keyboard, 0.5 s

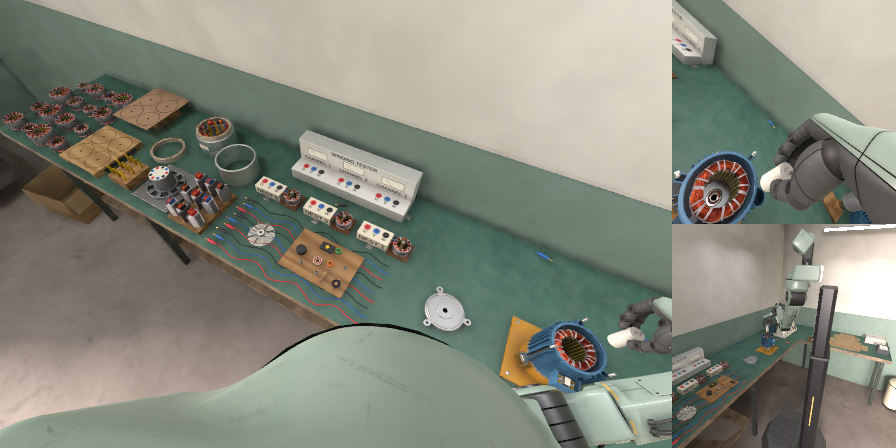R 649 672 186, -1 100 0, 34 0 94, 21, tips 19 34 148, 31 73 149, 8 76 150, -13 52 68. Base. Head 19 54. Camera 923, 0 81 58, 100 0 0

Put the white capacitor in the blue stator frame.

> d15 f60 s7 x15 thumb -1 0 0
